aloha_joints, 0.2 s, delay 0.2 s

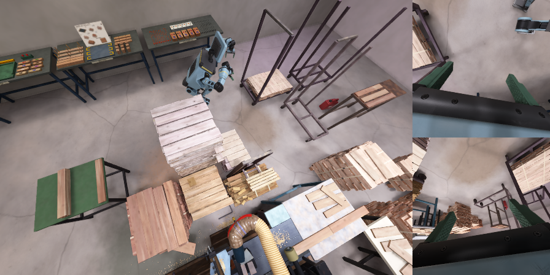R joints 156 50 -81 126 90 -96 76, 463 -201 347, 61 -1 -79, 0 100 -1, 110. L joints 134 65 -73 115 -73 112 -35, 428 327 247, 0 0 -100, -100 0 0, 110. Torso joints 318. Base. Camera 197 -1741 1716, -1 40 -92, 100 8 2
[2.345, 1.128, -1.281, 2.012, -1.272, 1.952, -0.615, 1.00, 2.720, 0.878, -1.416, 2.207, 1.577, -1.682, 1.320, 1.00, 0.318, 0.000, 0.000, 0.000]

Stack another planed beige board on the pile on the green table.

[2.345, 1.127, -1.281, 2.013, -1.272, 1.952, -0.614, 1.00, 2.720, 0.879, -1.416, 2.207, 1.578, -1.682, 1.319, 1.00, 0.318, 0.128, -0.029, -0.180]
